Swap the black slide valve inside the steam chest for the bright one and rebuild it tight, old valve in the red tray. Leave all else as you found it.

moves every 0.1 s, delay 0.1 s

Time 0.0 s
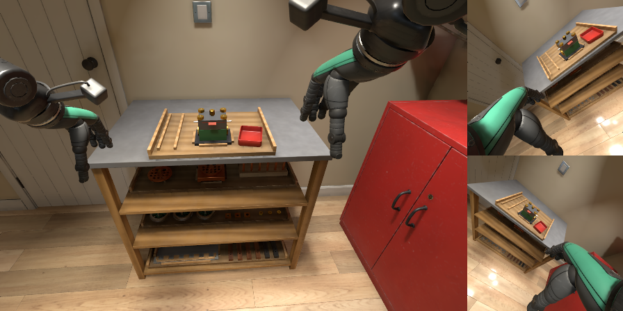C535 R537548332500600500492500600096t515488623i521606624m504606625r487607622l472604602e611536278 L431572347501600500508500400096t515512623i521394624m504394625r487393622l472396602e397574263

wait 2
R497501499500500502500
R493502498499500505500
R488503497498500509500
R483504495497500512500e502503498
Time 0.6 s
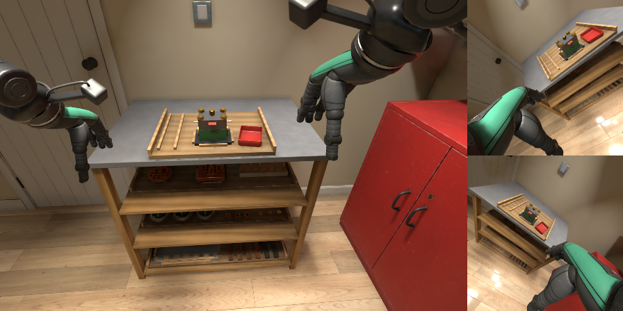C535 R535548331496600499492501600096t515488623i521606624m504606625r487607622l472604602e611537278 L431572347501600500508500400096t515512623i521394624m504394625r487393622l472396602e397574263

R478506493495501516500e504502496
R474505491493502519500e504503496
R471504488491502523500e504504495
R467501485489503526500e506506494
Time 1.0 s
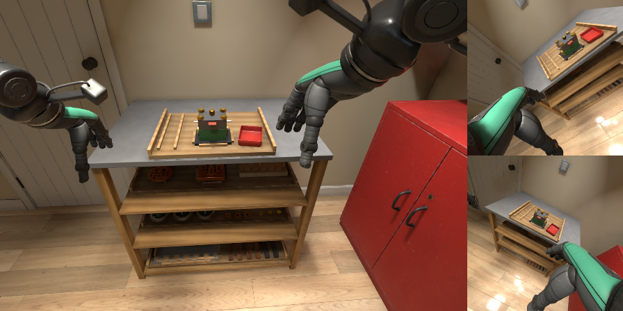C535 R525550328472596492493507600096t515488623i521606624m504606625r487607622l472604602e612538277 L431572347501600500508500400096t515512623i521394624m504394625r487393622l472396602e397574263

R465499483486505529500e506508494
R464494481483506532500e506508493
R465489479479507535500e507507491
R466483478474508537500e506508492
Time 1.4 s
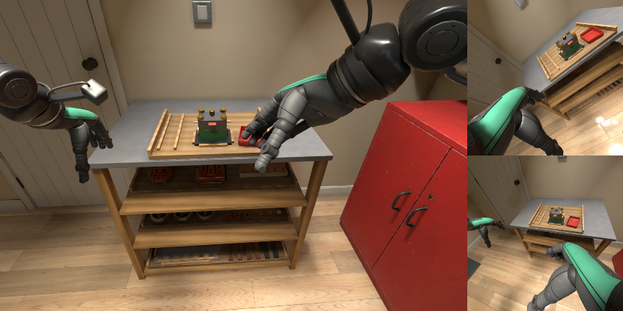C535 R506548319430567475493528596096t515488623i521606624m504606625r487607622l472604602e614541274 L431573347501600500508500400096t515512623i521394624m504394625r487393622l472396602e397574263

R469477479469509539500e507508491
R475472483465511540500e508508489
R482467488461512541500e508508488
R489464494457512541500e507509489
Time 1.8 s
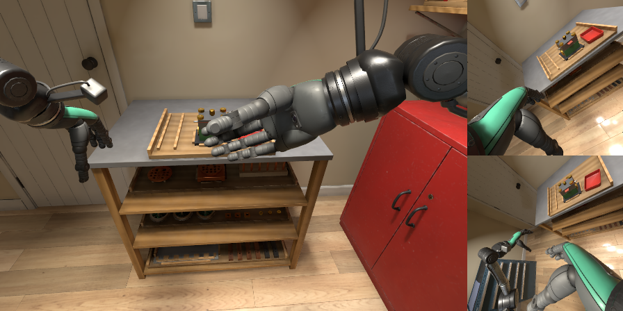C535 R494534311404504471480563575096t515488623i521606624m504606625r487607622l472604602e617544270 L431572347501600500508500400096t515512623i521394624m504394625r487393622l472396602e397574263

R497463502453512542500e508506488
R507465511450512543500
R516471520448512544500
R522477527445511545500
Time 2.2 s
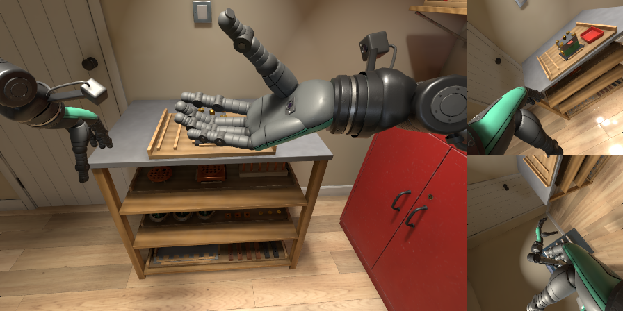C535 R497517317421439509444577529096t515488623i521606624m504606625r487607622l472604602e620547265 L431572347501600500508500400096t515512623i521394624m504394625r487393622l472396602e397574263

R521482531440507547500
R511486532437501549500
R499493533436496549500
R493503534436495548500e477512530
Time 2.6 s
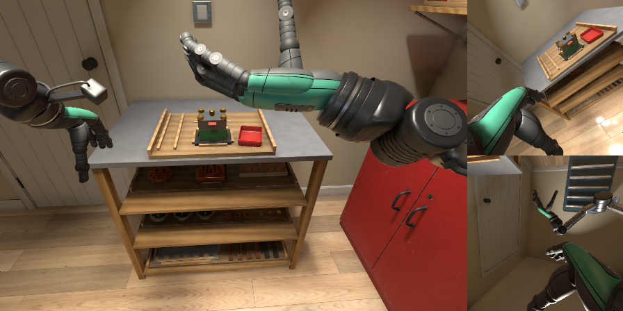C535 R504511332469439572405526481096t515488623i521606624m504606625r487607622l472604602e617551270 L431572347501600500508500400096t515512623i521394624m504394625r487393622l472396602e397574263

R493515535437499546500e477508529
R497525533440504542500e477505526
R500534529443508538500e478505523
R500540521447511534500e479503520
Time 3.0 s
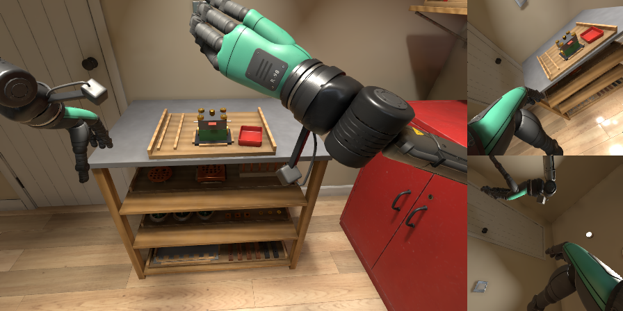C535 R503523347492507599413452496096t515488623i521606624m504606625r487607622l472604602e608554280 L431572347501600500508500400096t515512623i521394624m504394625r487393622l472396602e397574263

R498544513450513530500e479501519
R495546503453514526500e479500517
R494546494456515522500e479500516
R495543487459517518500e479499515
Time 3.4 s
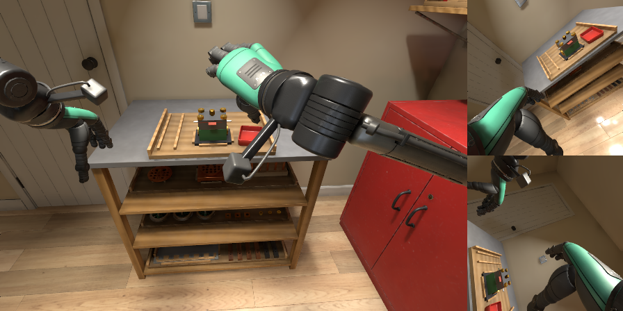C535 R502545349495566575441438551096t515488623i521606624m504606625r487607622l472604602e599554287 L431572347501600500508500400096t515512623i521394624m504394625r487393622l472396602e397574263

R497540482462517514500e481499513
R497534478467517510500e481498512
R499529476471516506500e482498511
R500525475474515503500e483498510
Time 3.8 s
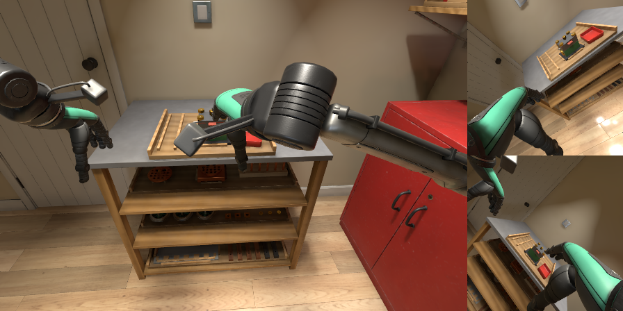C535 R501561339495593536467465587096t515488623i521606624m504606625r487607622l472604602e592554292 L431572347501600500508500400096t515512623i521394624m504394625r487393622l472396602e397574263

R501521476478514502500e485498508
R502515478482513500500e487498507
R502512481485511499500e487498506
R502508484488508498500e490499504
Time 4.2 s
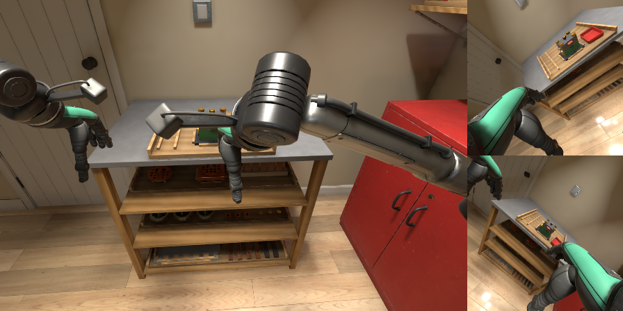C535 R501568329497599512483488598096t515488623i521606624m504606625r487607622l472604602e588553294 L431572347501600500508500400096t515512623i521394624m504394625r487393622l472396602e397574263

R502506487491506498500e493499503
R502504491494504499500e496499502
R501502495497502499500
hold
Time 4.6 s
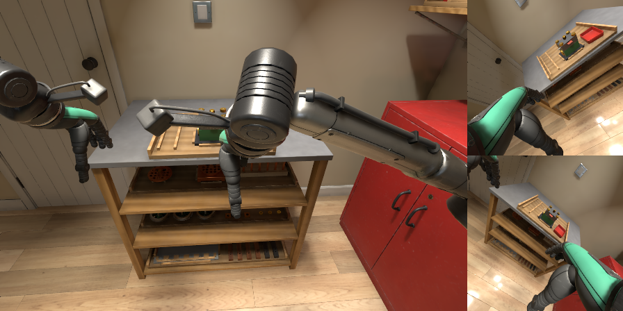C535 R502570324500600500491500600096t515488623i521606624m504606625r487607622l472604602e584553296 L431572347501600500508500400096t515512623i521394624m504394625r487393622l472396602e397574263

hold
L500499499
B501500500
B503501500
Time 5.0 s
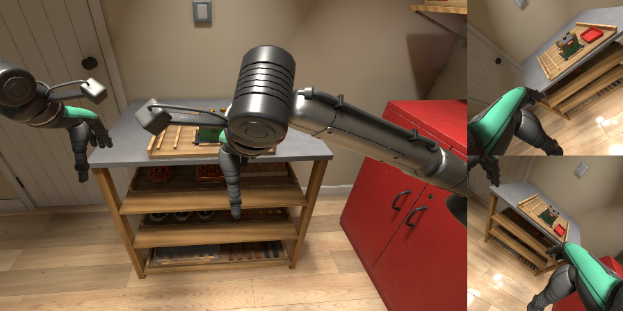C535 R502570324500600500491500600096t515488623i521606624m504606625r487607622l472604602e584553296 L431572347501600500508500400096t515512623i521394624m504394625r487393622l472396602e397574263

B506501500
B510502500
R500501501 B513502500
B516503499
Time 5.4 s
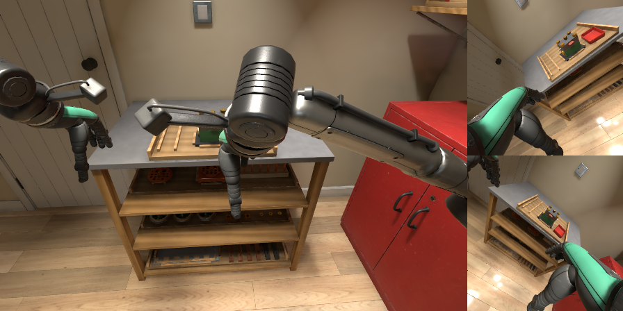C535 R502570324500600500491500600096t515488623i521606624m504606625r487607622l472604602e584553296 L431572347501600500508500400096t515512623i521394624m504394625r487393622l472396602e397574263

B519503499
B522504499
B525504500
B528505500
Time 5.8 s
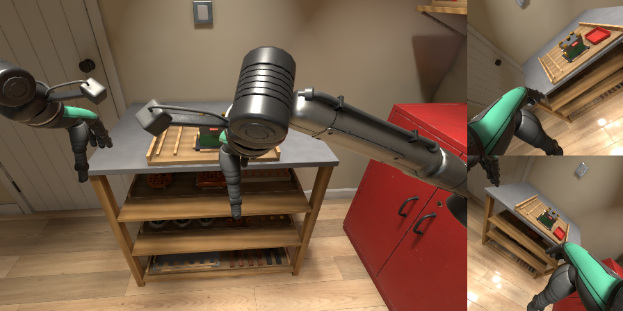C535 R502570324500600500491500600096t515488623i521606624m504606625r487607622l472604602e584553296 L431572347501600500508500400096t515512623i521394624m504394625r487393622l472396602e397574263

B530506499
B532506499
B534506499
B537506499
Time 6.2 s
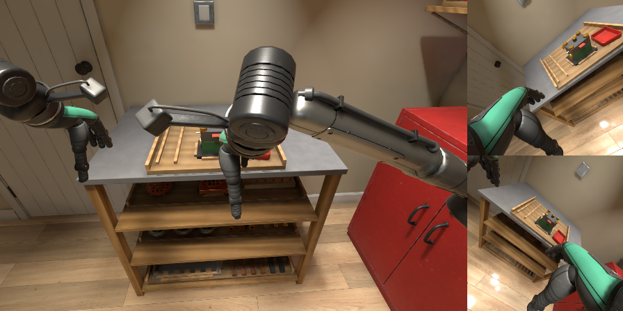C535 R502570324500600500491500600096t515488623i521606624m504606625r487607622l472604602e585553294 L431572347501600500508500400096t515512623i521394624m504394625r487393622l472396602e398574261

B538507499
B540507499
B541507499
B542507499
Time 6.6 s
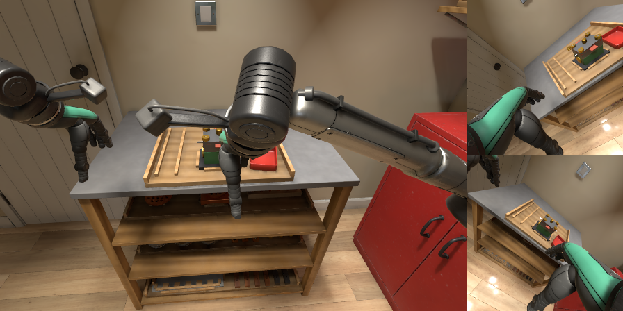C535 R502570324500600500491500600096t515488623i521606624m504606625r487607622l472604602e584553296 L431572347501600500508500400096t515512623i521394624m504394625r487393622l472396602e397574263

B542508499
B543508499
B544508499
B544508499
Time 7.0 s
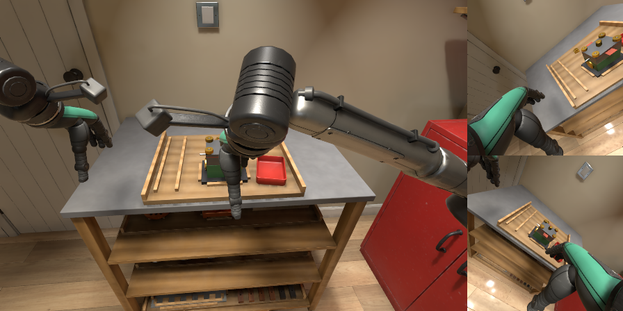C535 R502570324500600500491500600096t515488623i521606624m504606625r487607622l472604602e584553296 L431572347501600500508500400096t515512623i521394624m504394625r487393622l472396602e397574263

B543508499
B543507499
B542507499
B541507499
